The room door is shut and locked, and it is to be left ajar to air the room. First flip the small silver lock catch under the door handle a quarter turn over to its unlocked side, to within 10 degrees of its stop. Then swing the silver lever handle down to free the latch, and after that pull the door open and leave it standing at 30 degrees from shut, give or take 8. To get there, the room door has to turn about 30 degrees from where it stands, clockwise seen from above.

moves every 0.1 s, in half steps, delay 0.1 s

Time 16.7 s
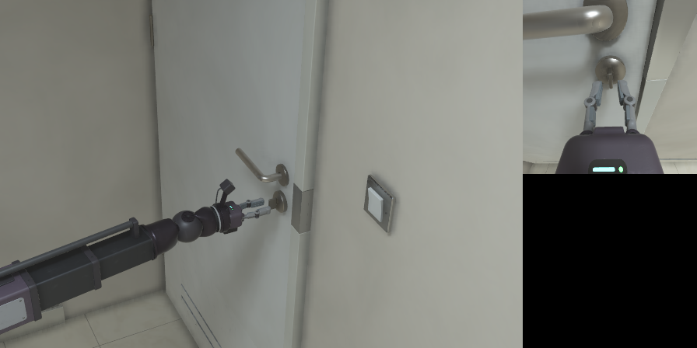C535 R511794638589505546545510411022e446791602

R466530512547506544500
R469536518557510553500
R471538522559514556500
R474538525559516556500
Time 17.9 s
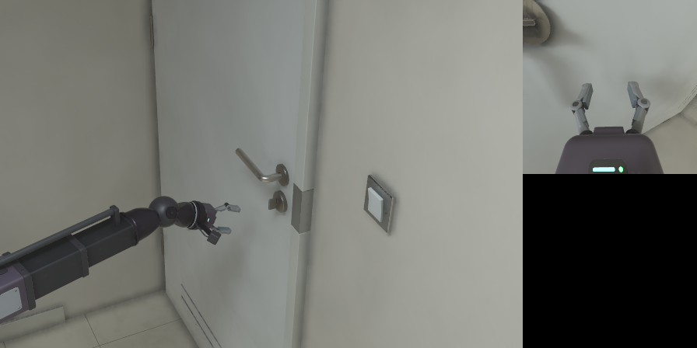C535 R494812650580543541462590480050e436791614

hold
hold
R502492500e502492500
R502482500e502480500
R500468500e500468500
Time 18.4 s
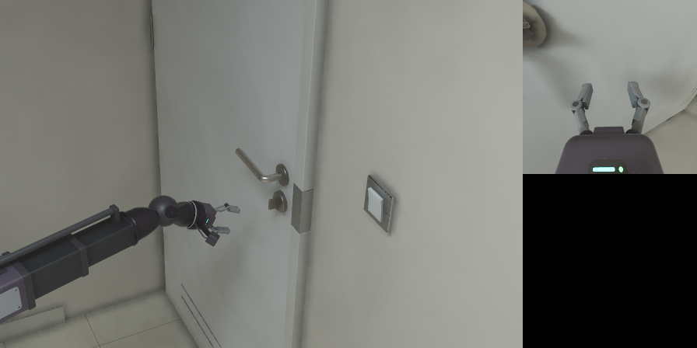C535 R495811650580544541461590480050e437790614

R500458500e500460500
R500448500e498456498
R500444500e498454498
R500444500e498456498
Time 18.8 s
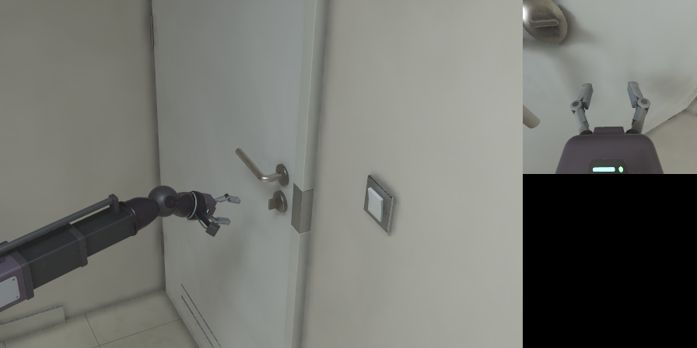C535 R495802650580543541462590480050e436780614

R500446500e498456498
R500448498e500456498
R500450498e500456500
R500448500e500456500
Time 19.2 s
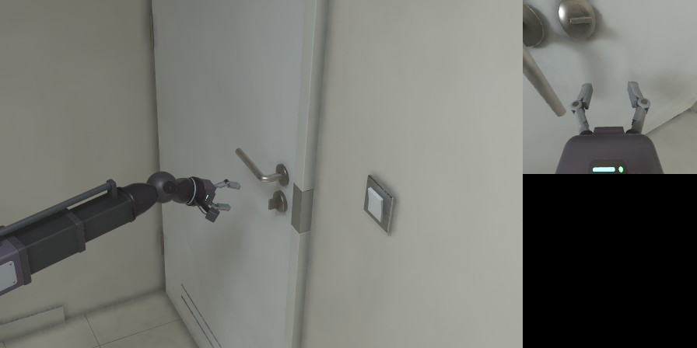C535 R494792650581542541463591481050e436770614

R500450500e500456500
R500448500e500456500
R502448500e500456500
R502448500e500456500
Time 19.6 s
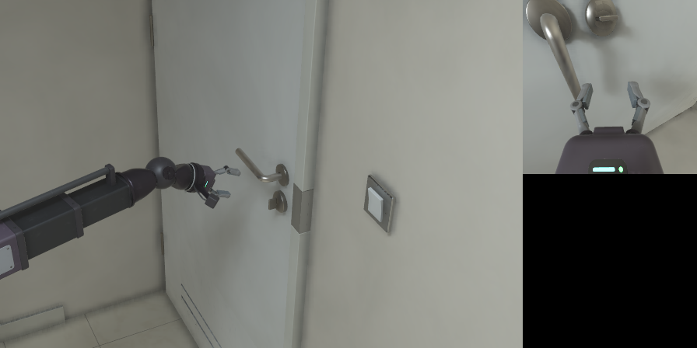C535 R494782650581542541463591481050e436760614

R500448500e500456500
R500450500e500456500
R500452500e500456500
R500456500e502456500
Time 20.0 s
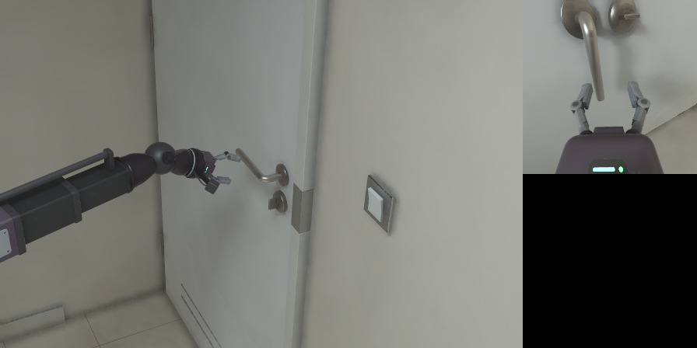C535 R494772650581542541463591481050e436750614

R500466500e502460502
R500480500e502476502
Re502492500
hold
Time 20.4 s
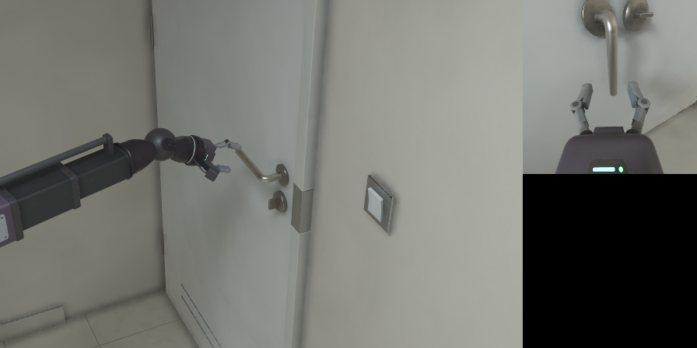C535 R494766650580544541461590480050e436745614

hold
hold
R509506504499500504500
R516512509496500509500
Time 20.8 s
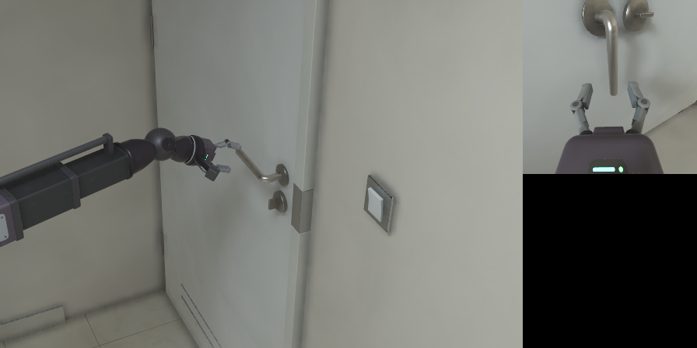C535 R495767650580545541460590480050e437745614

R527520513492500512500
R532524517492500514486
R534526518493500516500
R532526517491498516500
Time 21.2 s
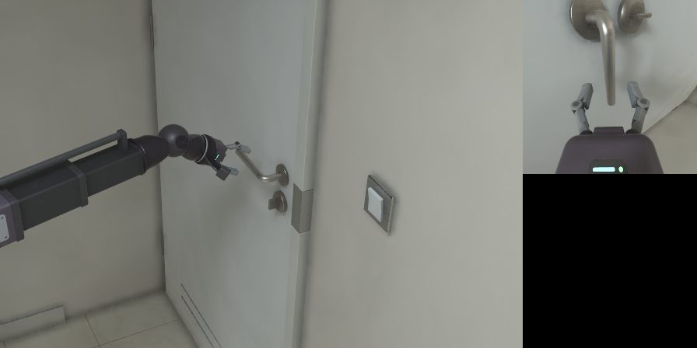C535 R501771654575554538452584475042e446745619

R527520513492498514500
R518512509496500509500
R509506504
R502502500498500502500
